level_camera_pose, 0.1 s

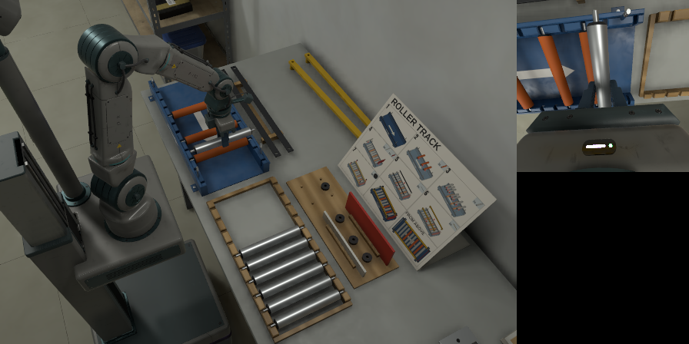R -114 1041 933, 0 100 -1, 43 -1 -90, 27. Base. Camera 1967, 0 79 61, 100 0 0
R471760483500600499543499410027 B500500500

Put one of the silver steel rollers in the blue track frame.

R465760497500600500543500410014
